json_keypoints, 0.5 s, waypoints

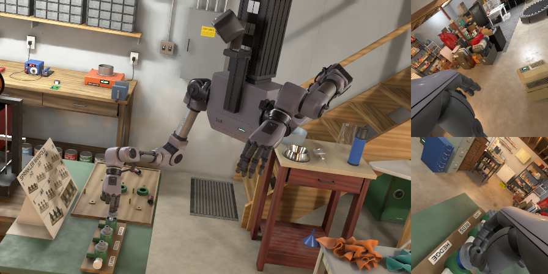R 482 -246 125, 6 0 -100, 64 77 4, 10, tips 15 34 123, 22 59 125, 5 60 125, -12 43 56, -28 40 51. L 592 425 634, 0 0 -100, -100 0 0, 96, tips 15 12 123, 26 -105 124, 5 -106 125, -16 -106 122, -40 -102 103. Base. Camera 1642 995 1148, -76 -54 -36, -62 77 16
{"right": {"points": [473.9, -245.5, 244.5, 472.0, -257.0, 124.1, 491.1, -234.0, 125.3], "thumb": [15.1, 34.3, 123.3], "index": [21.5, 58.9, 124.5], "middle": [5.0, 59.6, 125.0], "ring": [-11.8, 42.8, 55.7], "little": [-27.7, 39.9, 51.1]}, "left": {"points": [592.2, 425.0, 754.2, 534.4, 424.9, 634.1, 650.4, 424.9, 634.3], "thumb": [15.0, 12.0, 123.1], "index": [25.9, -105.4, 124.4], "middle": [5.0, -106.2, 125.3], "ring": [-16.1, -106.4, 121.7], "little": [-39.7, -102.0, 103.2]}, "base": [0.0, 0.0, 0.000]}

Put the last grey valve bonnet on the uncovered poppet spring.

{"right": {"points": [473.8, -245.8, 232.0, 475.1, -253.4, 111.8, 487.9, -238.0, 112.6], "thumb": [15.9, 43.5, 120.4], "index": [21.5, 55.5, 123.4], "middle": [5.0, 53.2, 122.4], "ring": [-11.6, 42.7, 55.7], "little": [-27.3, 39.4, 51.2]}, "left": {"points": [592.2, 424.9, 754.2, 534.4, 424.8, 634.1, 650.4, 424.8, 634.3]}, "base": [0.0, 0.2, 0.000]}
